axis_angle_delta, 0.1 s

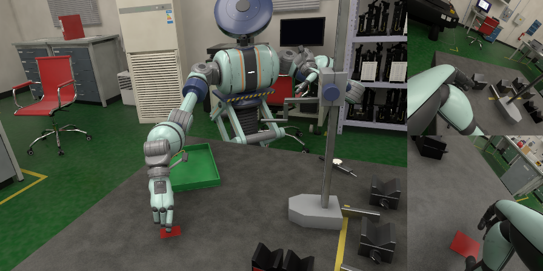R 716 -554 32, -2 -5 -100, 98 -17 -1, 34, tips 15 13 110, 16 80 111, 6 44 74, -10 40 66. L 497 74 252, 50 -70 -51, -76 -64 14, 96, tips 15 12 123, 21 -106 124, 4 -106 125, -13 -107 122. Camera 1410 -605 617, -88 23 -42, 29 95 -9

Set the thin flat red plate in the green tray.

right position: 0.1 0.3 -2.2; rotation: -0.06 0.34 -0.94 0.4; gripper: 3.4; thumb: 0.0 0.0 0.0; middle: 0.0 0.0 0.0; ring: 0.0 0.1 0.0
left position: 0.0 0.0 0.0
